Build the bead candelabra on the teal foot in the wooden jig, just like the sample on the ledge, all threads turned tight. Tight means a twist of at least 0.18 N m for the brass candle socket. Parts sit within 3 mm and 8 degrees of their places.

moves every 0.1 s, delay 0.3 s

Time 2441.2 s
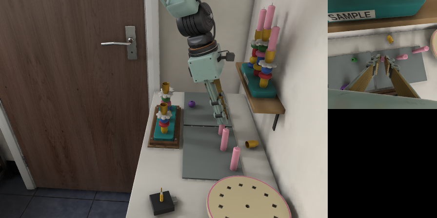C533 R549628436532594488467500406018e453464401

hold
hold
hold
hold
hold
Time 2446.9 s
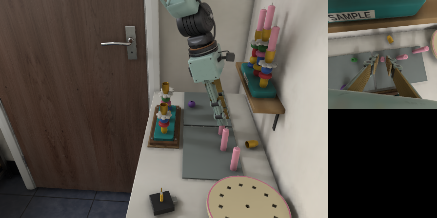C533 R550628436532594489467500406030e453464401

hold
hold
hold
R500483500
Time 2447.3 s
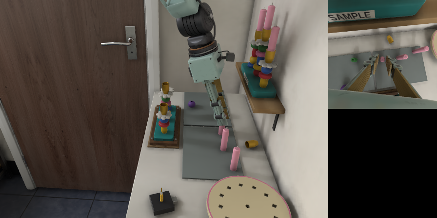C533 R550628436532594489467500406030e453464401

R500468500500500500506
R499467500
R500481500
R500493500
hold
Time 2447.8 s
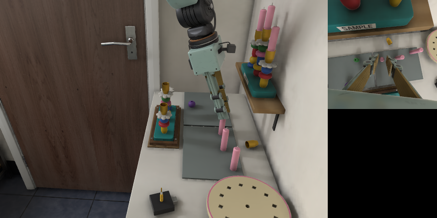C533 R549617436533594489467500406036e449458399

hold
R500500500
hold
hold
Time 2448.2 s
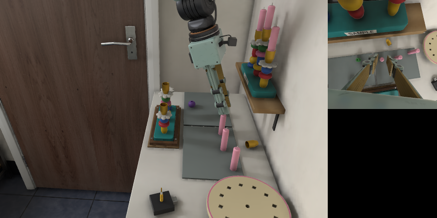C533 R549616436532594489467500406036e449457399

hold
R500516500
R501530500
R501533500
R500522500
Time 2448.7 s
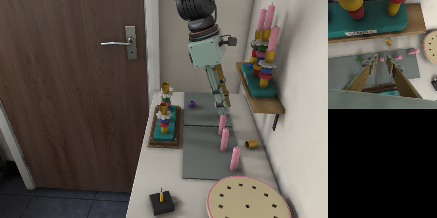C533 R549617436532594489467500406036e449458399

R500510500
hold
R499500500
R499499500500500500478
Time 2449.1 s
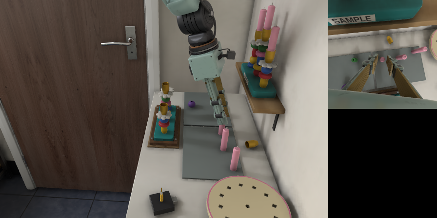C533 R550628436532594488467500406036e453464401

hold
hold
hold
hold
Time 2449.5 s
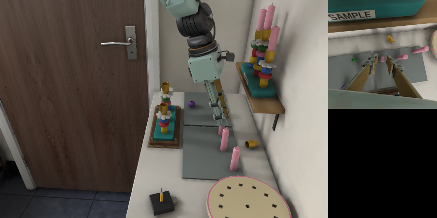C533 R549628436532594488467500406035e453464401

hold
hold
R500500500500500500493
R500500500500500500504
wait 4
R500491500
R500484500
R500490500
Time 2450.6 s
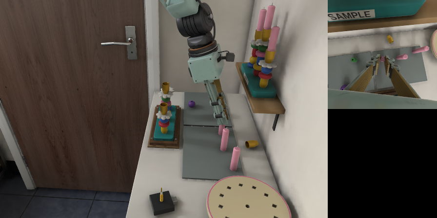C533 R549628436532594488467500406018e453464401

R501504500
R501512500
R500510500
R500506500
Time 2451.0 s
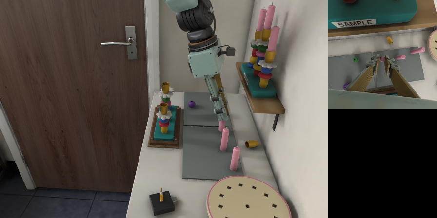C533 R550625436532594488467500406018e452462401

hold
hold
R500500500
R500501500500500500511
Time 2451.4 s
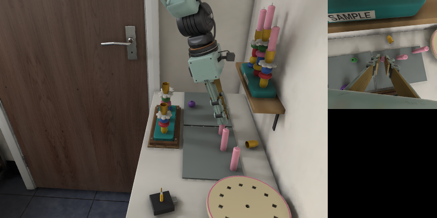C533 R550628436532594488467500406018e453464401

hold
hold
hold
hold
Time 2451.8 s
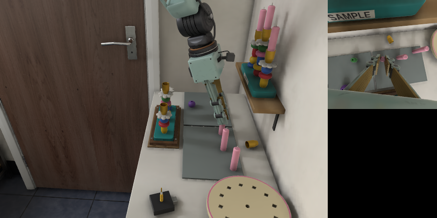C533 R550628436532594488467500406023e453464401

hold
hold
hold
hold
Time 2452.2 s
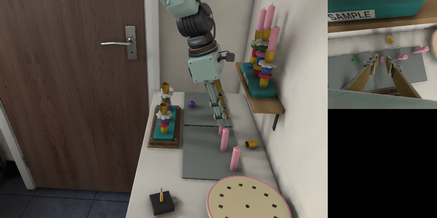C533 R550628436532594488467500406030e453464401

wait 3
R500483500
R500467500500500500506
R499466500
R500480500
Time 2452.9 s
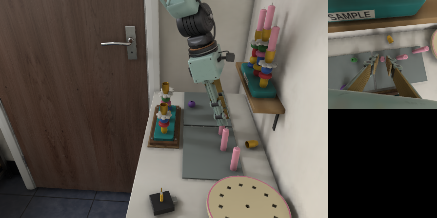C533 R550626436533594488467500406030e452463401

R500493500
hold
hold
hold
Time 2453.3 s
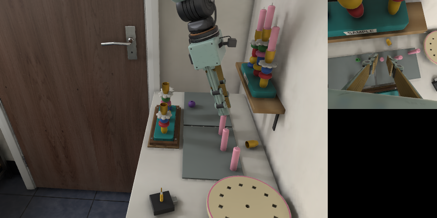C533 R549616436532594489467500406036e449456399

hold
hold
R500516500
R501530500
R501533500
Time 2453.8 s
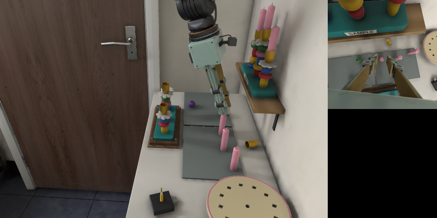C533 R549616436532594488467500406036e449457399

R500522500
R500510501
hold
hold
